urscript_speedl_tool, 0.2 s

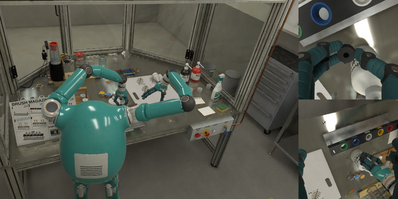R 129 991 1388, -41 91 0, -87 -39 -29, 126, tips 0 -75 146, 12 74 147, -12 74 147. L -95 1172 1522, 0 100 -1, -100 0 1, 16, tips 0 16 145, 12 -16 146, -12 -18 146. Base. Camera 1334, 6 58 81, 99 -11 0

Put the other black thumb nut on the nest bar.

speedl(in_tool([0.000, 0.000, 0.000, 0.00, 0.00, 0.00]), a=5) # right
rq_move(0) # right
set_thumb([0.000, 0.000, 0.000]) # right
set_index([0.000, 0.000, 0.000]) # right
set_middle([0.000, 0.000, 0.000]) # right
speedl(in_tool([0.000, 0.000, 0.000, 0.00, 0.00, 0.00]), a=5) # left
rq_move(252) # left
set_thumb([0.000, 0.000, 0.000]) # left
set_index([0.000, 0.000, 0.000]) # left
set_middle([0.000, 0.000, 0.000]) # left
set_base([0.042, -0.144, -0.20])
